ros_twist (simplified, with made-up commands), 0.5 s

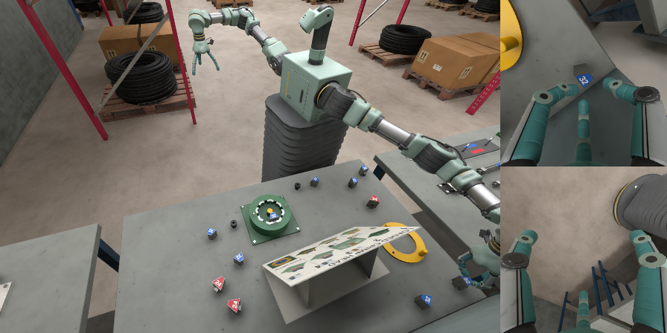R 384 -519 1154, 0 0 -100, 0 100 0, 142, tips 0 -82 147, 71 41 147, -71 41 147. L -50 870 936, 2 19 -98, -94 34 4, 35, tips 0 41 147, 15 -9 147, -15 -9 147. Base. Camera 694 776 1702, -29 -62 -73, -91 42 0

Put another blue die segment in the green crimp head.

right_twist: {linear: {x: 0.000, y: 0.000, z: 0.000}, angular: {x: 0.00, y: 0.00, z: 0.00}}
right_gripper: {position: 0.142}
right_thumb: {thumb_x: 0.000, thumb_y: 0.000, thumb_z: 0.000}
right_index: {index_x: 0.000, index_y: 0.000, index_z: 0.000}
right_middle: {middle_x: 0.000, middle_y: 0.000, middle_z: 0.000}
left_twist: {linear: {x: 0.008, y: -0.003, z: -0.050}, angular: {x: 0.01, y: -0.03, z: 0.07}}
left_gripper: {position: 0.035}
left_thumb: {thumb_x: 0.000, thumb_y: 0.000, thumb_z: 0.000}
left_index: {index_x: 0.000, index_y: 0.000, index_z: 0.000}
left_middle: {middle_x: 0.000, middle_y: 0.000, middle_z: 0.000}
cmd_vel: {linear: {x: 0.000, y: 0.000}, angular: {z: 0.000}}
